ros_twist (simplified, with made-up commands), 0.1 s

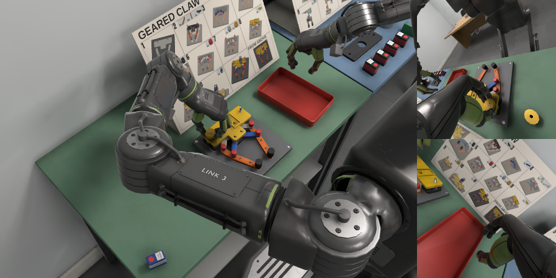R 420 -283 77, -1 0 -100, 96 26 0, 36, tips 15 21 124, 23 72 126, 7 72 125, -10 40 66, -21 39 60. L 447 57 65, 0 1 -100, 78 63 1, 19, tips 15 -28 124, 24 -63 125, 6 -62 125, -10 -43 56, -22 -42 51. Base. Camera 16 492 915, 40 -40 -82, -70 -71 0

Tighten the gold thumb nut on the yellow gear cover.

right_twist: {linear: {x: 0.000, y: 0.000, z: 0.000}, angular: {x: 0.00, y: 0.00, z: 0.00}}
right_gripper: {position: 0.036}
right_thumb: {thumb_x: 0.000, thumb_y: 0.000, thumb_z: 0.000}
right_index: {index_x: 0.000, index_y: 0.000, index_z: 0.000}
right_middle: {middle_x: 0.000, middle_y: 0.000, middle_z: 0.000}
right_ring: {ring_x: 0.000, ring_y: 0.000, ring_z: 0.000}
right_little: {little_x: 0.000, little_y: 0.000, little_z: 0.000}
left_twist: {linear: {x: 0.005, y: 0.006, z: 0.000}, angular: {x: -0.03, y: 0.03, z: -1.69}}
left_gripper: {position: 0.004}
left_thumb: {thumb_x: 0.000, thumb_y: 0.000, thumb_z: 0.000}
left_index: {index_x: 0.000, index_y: 0.000, index_z: 0.000}
left_middle: {middle_x: 0.000, middle_y: 0.000, middle_z: 0.000}
left_ring: {ring_x: 0.000, ring_y: 0.000, ring_z: 0.000}
left_little: {little_x: 0.000, little_y: 0.000, little_z: 0.000}
cmd_vel: {linear: {x: 0.000, y: 0.000}, angular: {z: 0.00}}
